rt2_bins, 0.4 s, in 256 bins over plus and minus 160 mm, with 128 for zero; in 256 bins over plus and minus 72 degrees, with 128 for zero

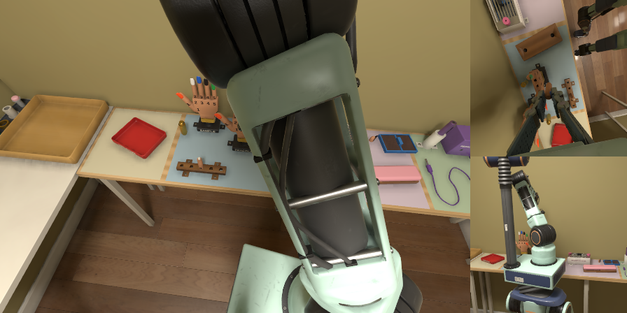R 467 262 271, 2 1 -100, -99 -13 -2, 16. Base. Camera -12 154 729, 53 14 -84, 26 -96 0

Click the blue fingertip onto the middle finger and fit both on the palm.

0 149 132 126 128 128 129 255 128 128 128
